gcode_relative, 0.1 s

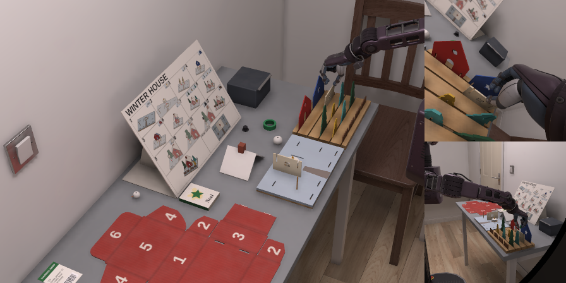R 578 -271 105, 7 3 -100, 95 30 7, 14, tips 12 26 104, 19 53 105, 6 52 105, -8 34 56, -18 33 50. Base. Camera -381 1155 1242, 57 -53 -63, -71 -71 -5

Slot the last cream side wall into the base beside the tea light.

G91 G1 X0.0 Y-0.4 Z-2.7 A0.0 B0.0 C0.0 S14.3
